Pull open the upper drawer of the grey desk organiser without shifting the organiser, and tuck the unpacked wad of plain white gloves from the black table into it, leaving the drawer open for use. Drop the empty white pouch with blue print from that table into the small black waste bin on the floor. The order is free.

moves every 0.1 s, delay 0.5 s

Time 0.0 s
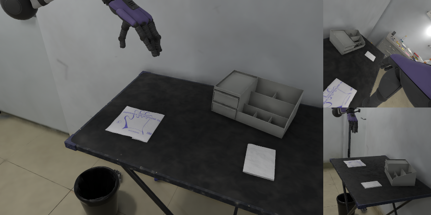C535 R483568419500600500592500460093t515490622i521603619m504605623r487605619l472601598e393543442

hold
Rt500498500i500502499
Rt500491498i500510495m500506497r500503499
Rt499482493i500518489m500515491r500506497l499506496
Rt500478488i500523483m500522485r500519488l499511492
Rt501482487m500521484r500525482l498517485
Rt499490491i500507492m500512489r500516487l498515484
Rt499497495i500504495m500506494
Rt499498496i500502497r500503496
Rt501500498i500499500m500499501r500501499
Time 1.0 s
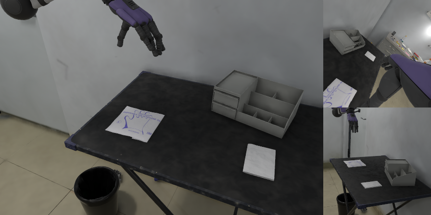C535 R483568419500600500592500460093t514473616i521621609m504619615r487613616l471607595e393543442

R507499504499499500500t501508505i500489510m500489509r500488510l503491510
R518497510497496499500t501510509i500489510m500487511l503490511
R531494517496493498500t500512509i500489509m500487510r500486511l502490510
R538493521495492498500t500510506i500487509m500488509r500486509l501490508
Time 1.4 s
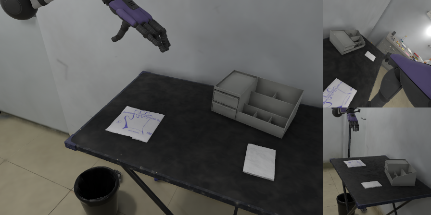C535 R483568419500600500592500460093t514463606i521630599m504632603r487630602l469622580e393543442

R543492524494491497500t500512506i500488508m500488508r500486507l500490508
R544491525494491497500i500488507m500488506r500485505l500489508
R543492525494491497500i500488506m500487504r500487502l500491506
R544491525494490497500t500503501i500489505m500488502r500489500l501491505
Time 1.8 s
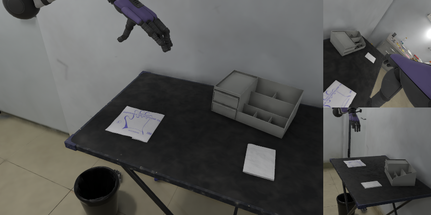C535 R489567422501600496593498464093t515472613i521619609m504620614r487618612l472613590e396543443

R543492525494490497500t500505502i500491503m500490501r500489500l501492504
R543492524494491497500t500509502i500492502m500488500r500489500l500491504
R544492524494491497500t500512502i500489502m500489500r500488500l500490504
R544492524494490497500t500511501i500489502m500489500r500488500l500490503
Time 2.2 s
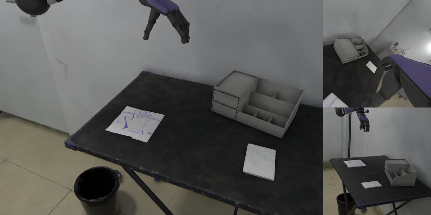C535 R506564431505599488597493476093t515485620i521604619m504605622r487600620l472600599e405540446

R544492524494490497500t500512500i500489501m500488500r500488500l500489503
R544492524494490497500t500510500i500488500m500488500r500488500l500490502
R541493523494491497500t500511500m500487500r500488500l500491502
R536494520495492497500t500511500i500493500m500487500r500494500l501492501
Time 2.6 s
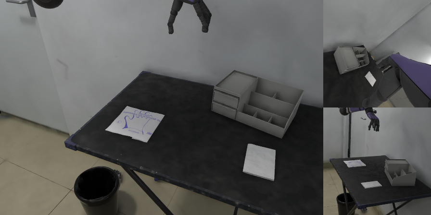C535 R522561440509598482599488488086t515492622i521594622m504592623r487588620l472591604e413537449

R525496514497495498500t500512500i500489500m500494500r500496500l501492500
R512498506t500512500i500494500m500495500r500498500l500496500
R502500501500499499500t500511500i500493500l500497500
Rt500511500
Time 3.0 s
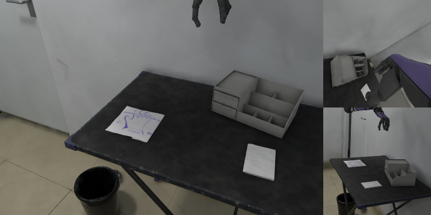C535 R539558450515596475599485503057t515506622i521579623m504577623r487573620l472577607e424530452

Rt500505498i500494499m500498499
Rt501513496i500492498m500496498
Rt500502500i500501500m500500499
R500501500m500501500
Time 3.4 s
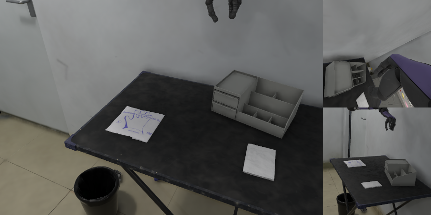C535 R548556455519594473598483510031t515521623i521569623m504567623r487567620l472569608e431525455

R500505500m500502501e501504501
R500511500e501510501
R500517500e501517501
R500521500e501521501
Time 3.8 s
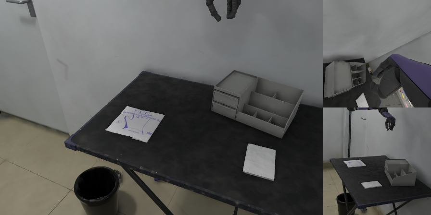C535 R548557454520594473598482510015t516532620i521562622m504564622r487566620l473568608e431526454

R500525500e500523500
R500527500e499523500
R500525500e500522500
R500523500e500522500
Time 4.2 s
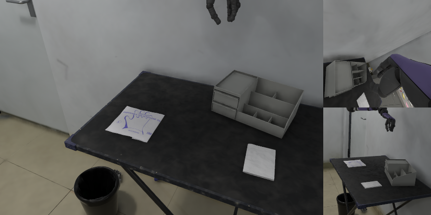C535 R548561454520594473598482510022t515529622i521566623m504566623r487566620l473568608e431529454

R500522500e500522500
R500522500e500522500
R500521500e501522501
R500522500e501522501
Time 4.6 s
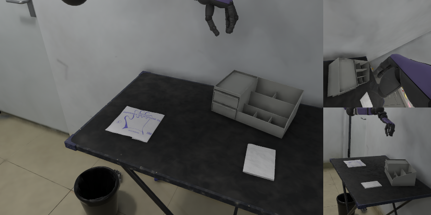C535 R548571454520594473598482510022t515529622i521566623m504566623r487566620l473568608e430538454

R500521500e501522501
R500523500e500522500
R500521500e500522500
R500522500e500522500
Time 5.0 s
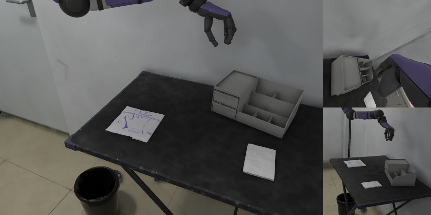C535 R548580454520594473598482510022t515529622i521566623m504566623r487566620l473568608e430547454

R500522500e500522500
R500522500e500522501
R500522500e500522500
R500521500e500522501
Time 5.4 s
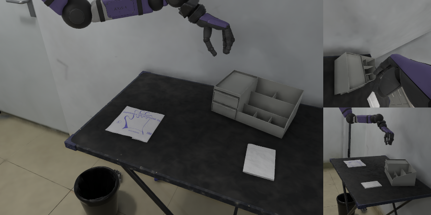C535 R548589454520594473598482510022t515529622i521566623m504566623r487566620l473568608e430556454

R500521500e500522501
R500522500e500522501
R500522500e500522500
R500521500e501522501
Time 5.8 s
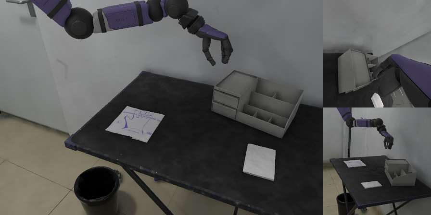C535 R548597454520594473598482510022t515529622i521566623m504566623r487566620l473568608e430565454

R500518500e501522501
R500513500e502517501
R500506500e501509501
hold
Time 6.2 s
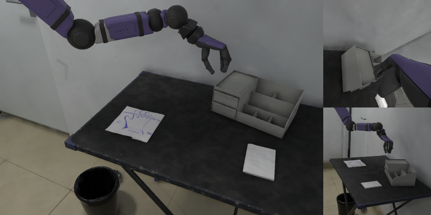C535 R548606454520594473598482510022t515529622i521566623m504566623r487566620l473568608e430574454

hold
hold
hold
R500503488503495498500t500498500i500502500m500502500r500502500l500502500
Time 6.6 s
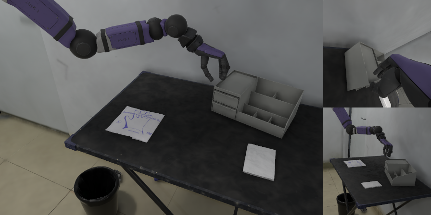C535 R548611454520594473598483510022t515529622i521566623m504566623r487566620l473568608e431580454

R500505476506490496500
R498508465507487495500
R498507468508487495500
R499508474507488495500
R501510478506491496500
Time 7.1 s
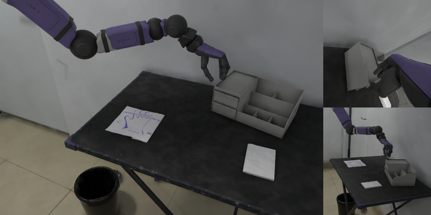C535 R548611455520594473598482510022t515529622i521566623m504566623r487567620l473568608e430581453

R503513487504494498500
R505512494
R504511500
R503509502
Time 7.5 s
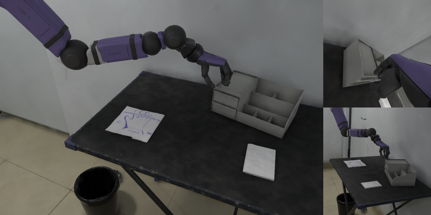C535 R548614443529595486594474524026t515527622i521568623m504568623r487568620l473570608e425585439

hold
hold
hold
hold
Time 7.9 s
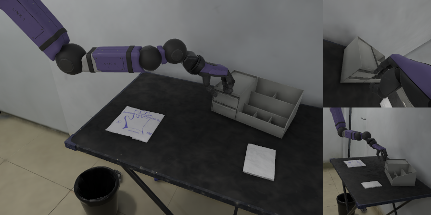C535 R550618439533594492591471530026t515527622i521568623m504568623r487568620l473570608e426585435

hold
R500502500
R500503500
R500503500
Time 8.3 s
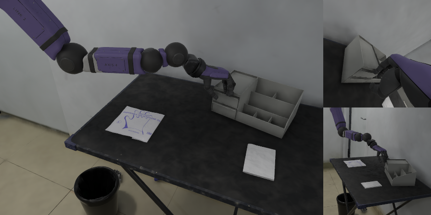C535 R550620439533594492591471529026t515527622i521568623m504568623r487568620l473570608e426584435

R500503500
R500503500
R500504500
R500503500
R500500500
hold
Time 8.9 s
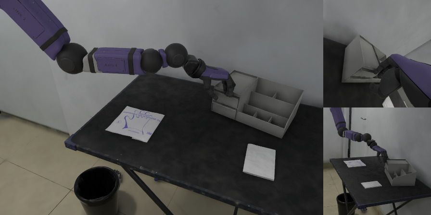C535 R550621439533594492591471529026t515527622i521568623m504568623r487568620l473570608e426584435

hold
hold
hold
hold
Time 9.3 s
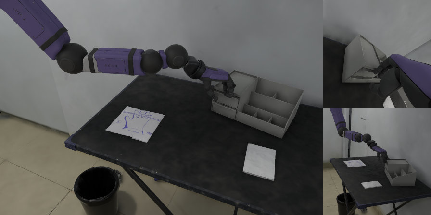C535 R550621439533594492591471529026t515527622i521568623m504568623r487568620l473570608e426584435

R499501500
R499503500
R498504500
R498505501
hold
hold
Ri500499499
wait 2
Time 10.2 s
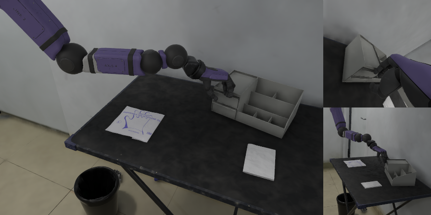C535 R550622439533594492591470529026t515527622i521569623m504568623r487568620l473570608e426585435

Ri500498500
hold
R498505500i500497500
R497506500
R496507499i501497500
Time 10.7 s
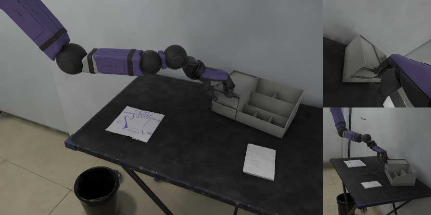C535 R550622439534594492591470529026t515527622i520569623m504568623r487568620l473570608e426585435

R496507498
R496507498
R496507498
R496506497i500495500
R495506497i500494499
R496506496i500492499
R496506496
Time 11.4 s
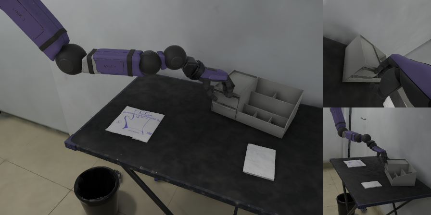C535 R550622439534594493591469529027t515527622i521570623m504568623r487568620l473570608e425585435

R496506496i499490499
R495506497i499490498
R495506497
R495506497i499490498
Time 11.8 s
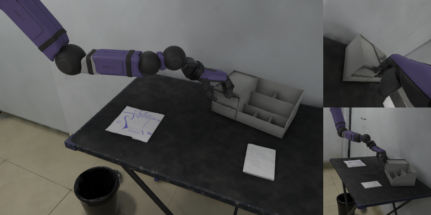C535 R549622438534594493591469530028t515527622i522572624m504568623r487568620l473570608e424586435

R495506497
R495506497
R496506497i500491498
R496506497
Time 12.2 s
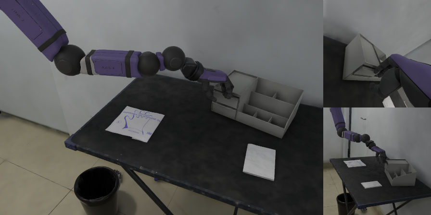C535 R549622437534594493591469530027t515527622i521570623m504568623r487568620l473570608e424586434

R496506497
R495506497
R495505498i500494499
R495505498
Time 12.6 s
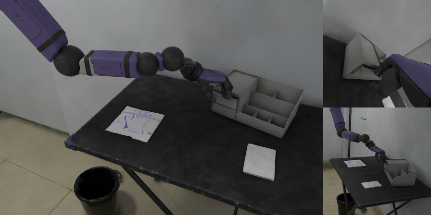C535 R548622436534594493591470529026t515527622i520568623m504568623r487568620l473570608e423586434

Ri501495499
R498505500i501496499
R500502501
R501497501
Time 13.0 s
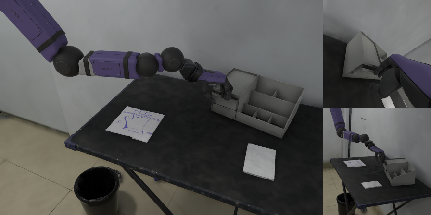C535 R547622435534594492591470529025t515527622i520566622m504568623r487568620l473570608e423586433

R501495500i500497500
R502493500i500504501
Ri500505501
hold
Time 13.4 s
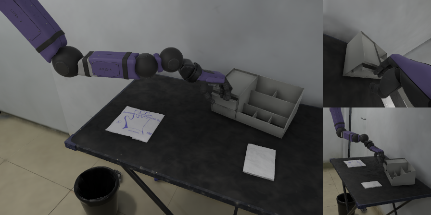C535 R547622435534594492591470529025t515527622i521566622m504568623r487568620l473570608e423586433

hold
R501498502
R501497505
R502499509
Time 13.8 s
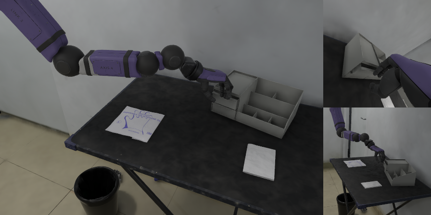C535 R548620435533594492591471529024t515527622i521564622m504568623r487568620l473570608e424586433

R502504511500500501500
hold
R501502503
hold
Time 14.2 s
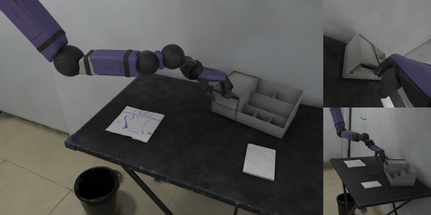C535 R548620436533594492591471529025t515527622i521567623m504568623r487568620l473570608e424586434

hold
hold
hold
R500502500
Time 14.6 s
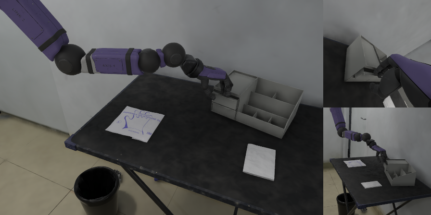C535 R548621439532594492591472529025t515527622i521567623m504568623r487568620l473570608e425585435

R500503500
R500504500
R500503500
R500504500i499501500
R500500500
R499499500
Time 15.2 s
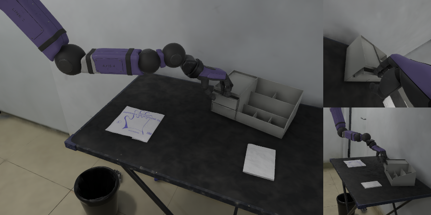C535 R548621439532594492591472529025t515527622i521567623m504568623r487568620l473570608e425585435

hold
hold
hold
Ri501500500
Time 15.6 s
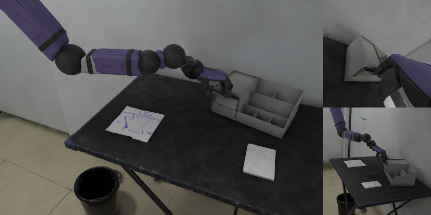C535 R548622439532594492591471529026t515527622i521568623m504568623r487568620l473570608e425585435

R500501500
R500502500
R499503500
R498503501
R498504501
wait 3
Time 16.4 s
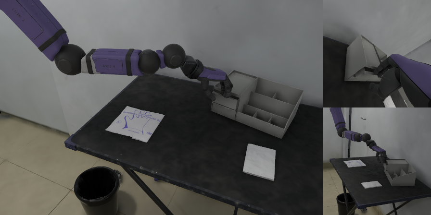C535 R548622439532594492591471529026t515527622i521568623m504568623r487568620l473570608e424586435

R498504500i500499501
hold
R497505499i499499500
R497505498
Ri500498500
R497505498
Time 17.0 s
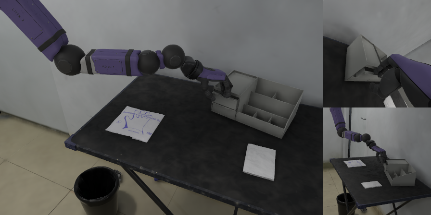C535 R548622439533594492591471529026t515527622i521569623m504568623r487568620l473570608e424586435

R497504497
R497504497
R497504497i500498500
R496504497i500498499
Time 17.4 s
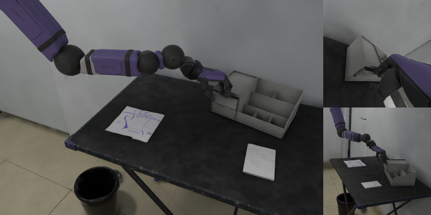C535 R548622439533594492591471530027t515527622i520569623m504569623r487568620l473570608e424586435

R496504497i500497499
R497504497i500494498
R497504497i500492498
hold
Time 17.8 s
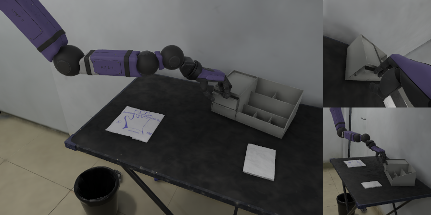C535 R547622438533594493591471530027t515527622i521570624m504568623r487568620l473570608e423586435

R498504499i499492499
R499503501
R500499502i499492499
R501494501i500493499
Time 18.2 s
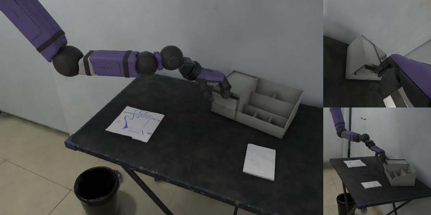C535 R547622438533594492591471530028t515527622i521571623m504568623r487568620l473570608e423587434

R501494500
Ri500499500
Ri500504501
Ri500505501
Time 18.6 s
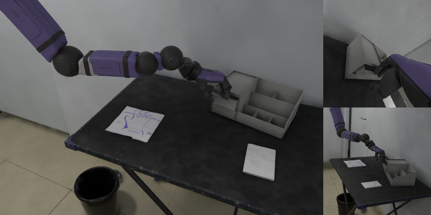C535 R547622437533594492591471529026t515527622i521569623m504568623r487568620l473570608e423587434

hold
R500495500
R500488500
R504485503499501499500
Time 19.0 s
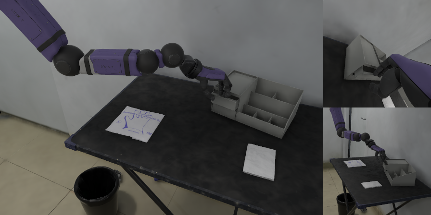C535 R547620437532594492591472529024t515527622i521564622m504568623r487568620l473570608e424586434

R510488507497503497500
R516496513495505495500
R521501516493506493500
R520505515493506493500
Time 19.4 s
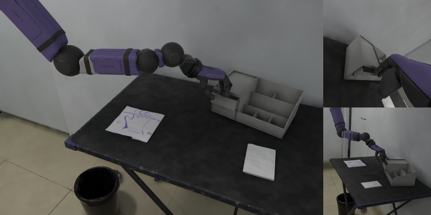C535 R547618438532595492591472529026t515527622i521567623m504568623r487568620l473570608e424586434

R515508511495504495500
R507510506497503497500
R503510502
R500507501
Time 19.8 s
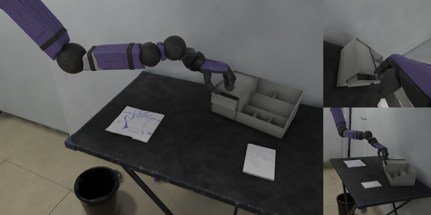C535 R553615441537592485591468526026t515527622i521567623m504568623r487568620l473570608e426585439

R500504499
hold
hold
R500500500
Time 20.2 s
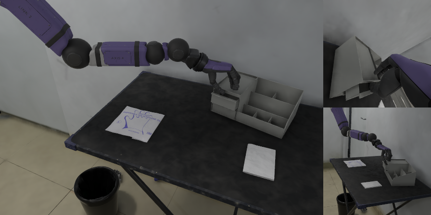C535 R557619445540589479590465524026t515527622i521567623m504568623r487568620l473570608e428584443

hold
R500501500
R500502500
R500503500
